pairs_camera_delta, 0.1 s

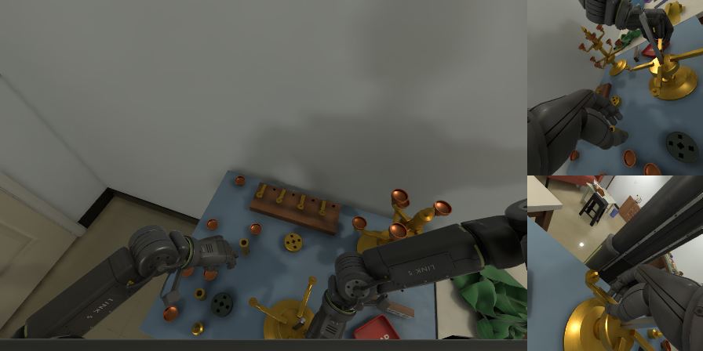R 128 364 548, -7 57 82, -40 73 -55, 8, tips 12 30 104, 20 50 105, 5 50 105, -8 35 47, -18 35 43. L -99 217 592, 0 58 81, -94 28 -20, 18, tips 12 -24 105, 20 -55 106, 5 -54 106, -9 -34 55, -18 -33 50. Base. Head 0 54. Camera 790, 0 -58 -81

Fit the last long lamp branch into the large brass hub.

R: position x=+0 y=+1 z=+1 grip=-8 thumb thumb_x=+1 thumb_y=+11 thumb_z=-4 index index_x=-1 index_y=-5 index_z=-2 middle middle_x=+0 middle_y=-6 middle_z=-2 ring ring_x=+0 ring_y=-1 ring_z=+1 little little_x=+0 little_y=+0 little_z=+0 | L: position x=+0 y=+0 z=+0 grip=+1 thumb thumb_x=+0 thumb_y=+1 thumb_z=+0 index index_x=+0 index_y=+0 index_z=+0 middle middle_x=+0 middle_y=+0 middle_z=+0 ring ring_x=+0 ring_y=+0 ring_z=-1 little little_x=+1 little_y=+0 little_z=+0 | base forward=+0 left=+0 turn_left=+0.0 | head pan=+0.1 tilt=+0.0
